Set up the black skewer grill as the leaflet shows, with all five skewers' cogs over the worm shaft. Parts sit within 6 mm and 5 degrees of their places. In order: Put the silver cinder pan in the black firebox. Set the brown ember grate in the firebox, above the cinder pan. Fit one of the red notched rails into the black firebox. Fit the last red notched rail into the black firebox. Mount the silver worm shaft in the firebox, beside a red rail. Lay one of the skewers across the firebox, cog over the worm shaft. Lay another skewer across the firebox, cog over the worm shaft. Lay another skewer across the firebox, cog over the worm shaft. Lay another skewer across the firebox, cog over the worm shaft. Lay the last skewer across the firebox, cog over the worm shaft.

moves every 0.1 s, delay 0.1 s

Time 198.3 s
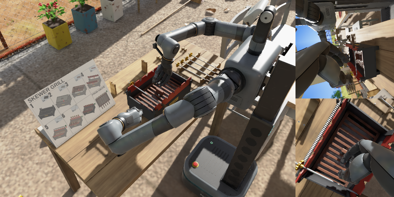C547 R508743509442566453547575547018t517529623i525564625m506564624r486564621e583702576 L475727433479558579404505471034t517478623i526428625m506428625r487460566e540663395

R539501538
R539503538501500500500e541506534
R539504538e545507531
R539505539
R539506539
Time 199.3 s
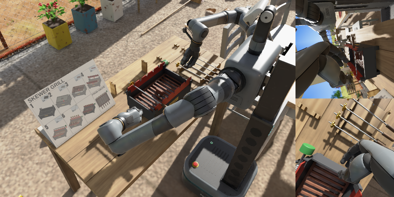C547 R550748552441566454546575548018t517529623i525564625m506564624r486564621e636703607 L475727433479558579404505471034t517478623i526428625m506428625r487460566e540662395

R538511538
R537511538
R537513538500500500500
R537514538
R537514538501500501500
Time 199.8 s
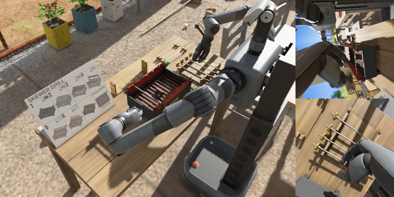C547 R571755573441566454546574549018t517529623i525564625m506564624r486565621e669692603 L475727433479558579404505471034t517478623i526428625m506428625r487460566e540662395

R536516538 L500500499
R536517537 L500500500
R535519537 L500500500
R532522536501500500500
R530526533
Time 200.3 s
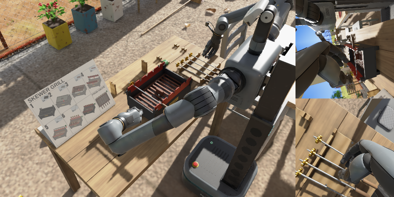C547 R590765594440566455545574549018t517529623i525564625m506564624r486565621e685674591 L475727433479558579404504471034t517478623i526428625m506428625r487460566e540662395

R521527524 L500500501
R506524510
R497516500
R496507499
hold
